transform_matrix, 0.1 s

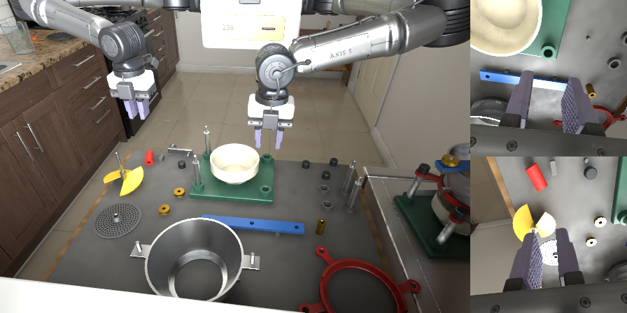R 390 -257 200, 0 0 -100, 0 100 0, 19. L 453 76 182, 1 0 -100, 0 100 0, 34. Base. Camera 1001 64 549, -79 -9 -61, -12 99 0
right matrix: -1.000 0.000 0.001 0.390 0.000 1.000 0.000 -0.257 -0.001 0.000 -1.000 0.200; gripper: 0.019
left matrix: -1.000 -0.001 0.006 0.453 -0.001 1.000 0.002 0.076 -0.006 0.002 -1.000 0.182; gripper: 0.034
base: 0.000 0.000 0.000

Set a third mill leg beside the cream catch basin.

right matrix: -1.000 0.001 0.000 0.390 0.001 1.000 -0.001 -0.258 0.000 -0.001 -1.000 0.199
left matrix: -1.000 -0.001 0.003 0.448 -0.001 1.000 0.006 0.127 -0.003 0.006 -1.000 0.178
